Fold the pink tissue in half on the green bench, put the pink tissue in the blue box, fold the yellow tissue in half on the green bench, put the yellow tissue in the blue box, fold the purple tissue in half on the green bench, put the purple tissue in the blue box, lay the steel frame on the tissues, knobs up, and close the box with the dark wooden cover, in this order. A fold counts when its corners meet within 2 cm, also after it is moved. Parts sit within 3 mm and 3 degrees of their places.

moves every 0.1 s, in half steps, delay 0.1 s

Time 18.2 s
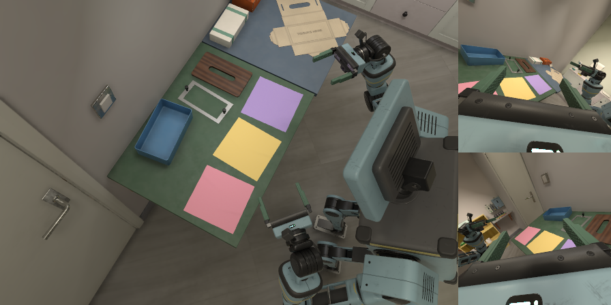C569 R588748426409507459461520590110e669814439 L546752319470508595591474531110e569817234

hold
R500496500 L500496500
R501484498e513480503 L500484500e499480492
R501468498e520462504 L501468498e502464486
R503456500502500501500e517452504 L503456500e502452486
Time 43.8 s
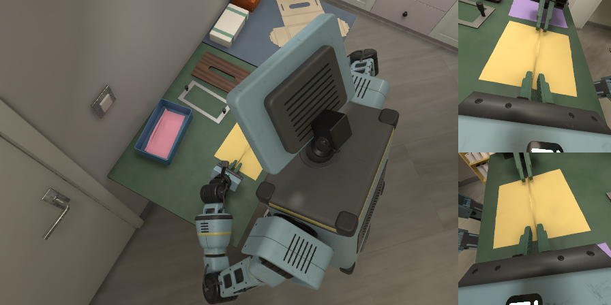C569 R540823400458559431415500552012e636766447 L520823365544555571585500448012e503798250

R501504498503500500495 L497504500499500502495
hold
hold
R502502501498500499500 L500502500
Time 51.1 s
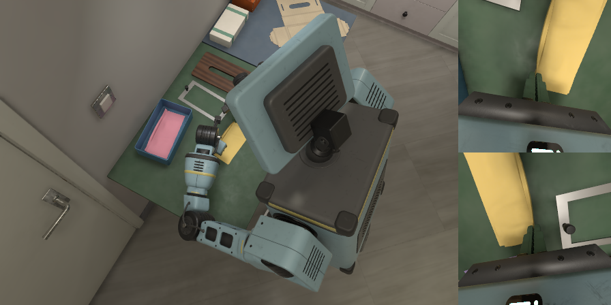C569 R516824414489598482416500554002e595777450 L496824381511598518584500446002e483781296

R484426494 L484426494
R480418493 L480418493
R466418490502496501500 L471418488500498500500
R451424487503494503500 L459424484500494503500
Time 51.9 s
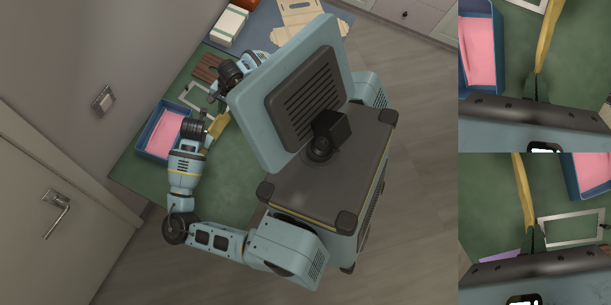C569 R498798409487598483412496547002e571770448 L481797375505598520588505453002e471767291

R416490479504486511500 L433490471504484508500
R441494487504488508500 L453492479503488505500
R468496494 L475496489502494504500
R488500498
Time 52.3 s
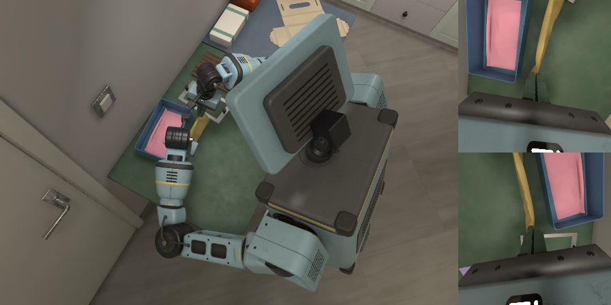C569 R480795404482597485408489536002e557767442 L467795369498597523592511464002e468765283

hold
hold
hold
hold
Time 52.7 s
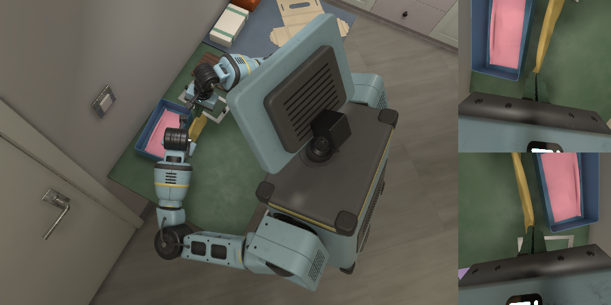C569 R478795404481597485407488536002e556767441 L465795368496597524593512464002e468765282

hold
hold
hold
R477506509502500504500 L477506509502500504500
R453514518504500508500 L453514518505500509500
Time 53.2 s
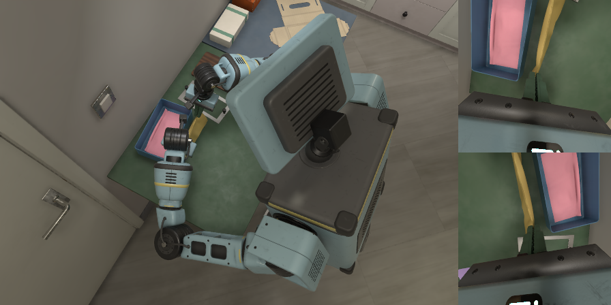C569 R478795404481597485407488536002e556767441 L466795368496597524593512464002e468765282

R434522526504500514500 L433522525505498512500
R424526528506500515500 L426526527506498515500
R429528526505500512500 L430530528504500511500
R437530523504500508500 L438532524504500508500
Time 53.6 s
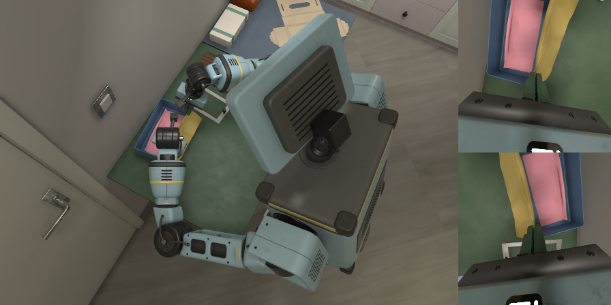C569 R465799409474596488409480535002e551766438 L453799373489596526591521465002e468764284

R444536524 L444536521
R449540520 L449538520
R453542518 L453542518
R459542515 L459542515
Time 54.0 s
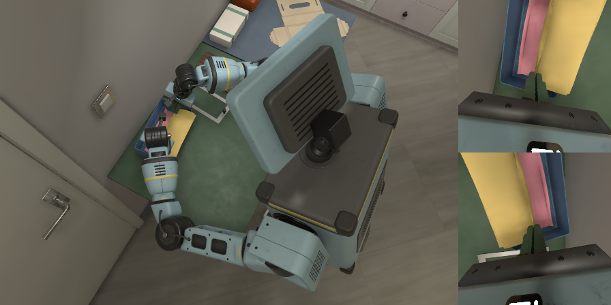C569 R453807413471595489409477535002e545765433 L441807378486595528591524465002e469763289

R466540513 L467542512
R471538510 L473540511
R477536509 L480538509
R482534509500500503518 L484532507500500500518
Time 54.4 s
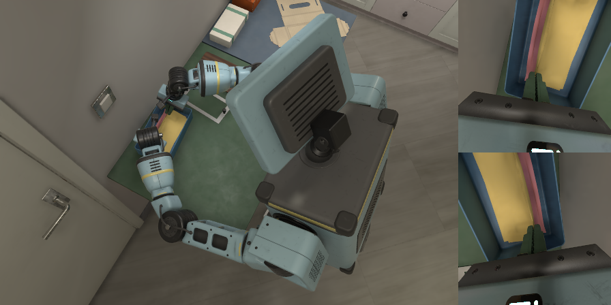C569 R446816416471595489409477535002e539763426 L433816381485595528591524465002e471764294

R491520505 L490520502
R497508500500500500500
L500500500
hold
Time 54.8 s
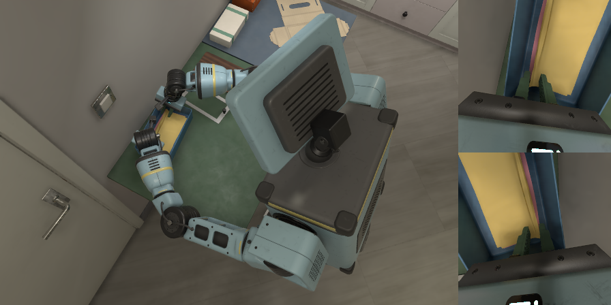C569 R443820417470595489409476535020e537763423 L431820381486595528591524465020e472765297

hold
hold
R506476499 L504476498
R510450498500500497500e506492515 L508448496498500499500
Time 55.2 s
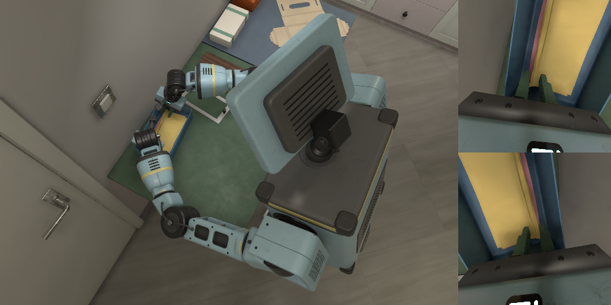C569 R443820417471595489409476535020e537763423 L431820381486595528591524465020e472765297

R514422496498500496500e505484519 L514420496500500497500
R523410491495500496500 L525412492501502493500
R547420484486498498500 L547422484507504488500e488496464
R575444479476498498500 L569444477517506483500
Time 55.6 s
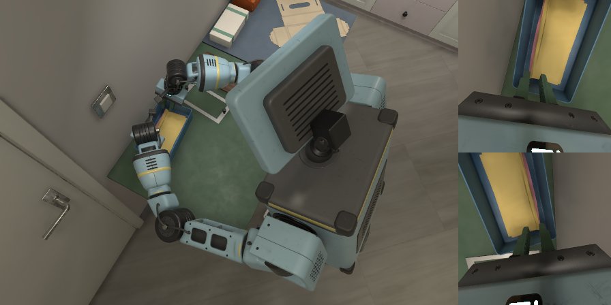C569 R447803416472595487409478535020e538761428 L435803380489595529591521465020e468760294

R594474474469498500500 L586474472524508478500
R600492471465498502500 L593492473525508476500
R601506470465498502500 L597506471525508476500
R604508469467498502506 L597510471525508479506
